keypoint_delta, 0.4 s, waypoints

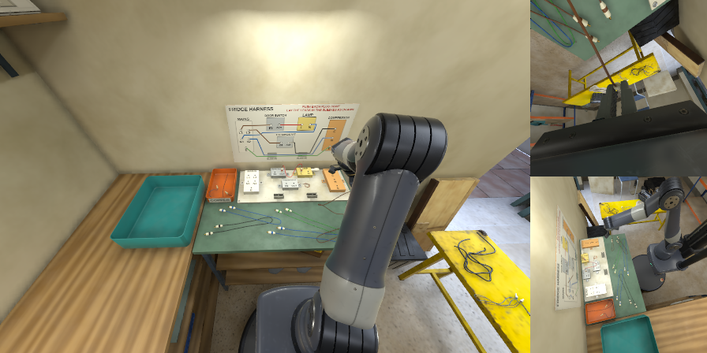R 401 542 450, 58 79 -18, 30 -1 95, 10. Base. Head 0 45. Camera 728, 0 71 71, 100 0 0

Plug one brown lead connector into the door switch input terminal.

R388493509431533505436533480 B500500500 E499500
